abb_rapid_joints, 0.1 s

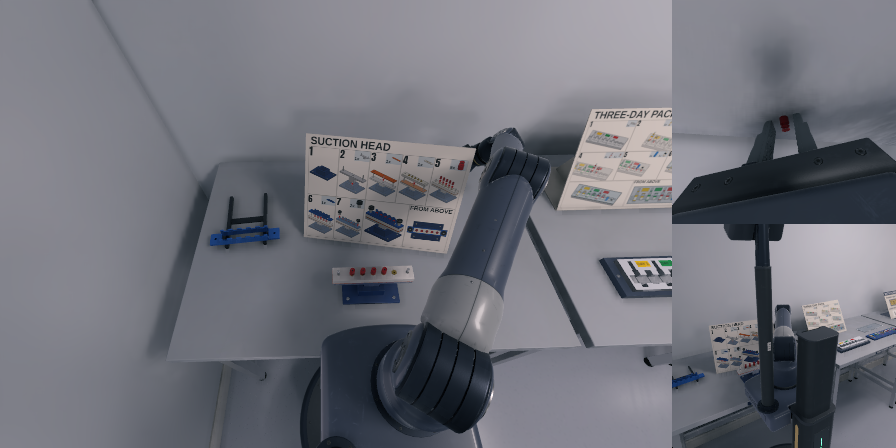R joints 31 85 26 37 65 89, 717 -258 18, 40 39 -83, -70 71 0, 28. Torso joints 590. Base. Head -2 56. Camera 13 150 744, 56 -2 -83, -3 -100 0
MoveAbsJ [31.4,84.6,25.8,36.8,65.4,89.4], vmax, fine, tool0;
g_MoveTo 28.1;
Set_torso [590.2];
Set_base [0.0,0.0,0.0];
Set_head [-1.9,56.0];

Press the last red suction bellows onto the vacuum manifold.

MoveAbsJ [31.4,84.7,25.9,36.8,65.2,89.4], vmax, fine, tool0;
Set_base [-0.1,0.0,0.0];
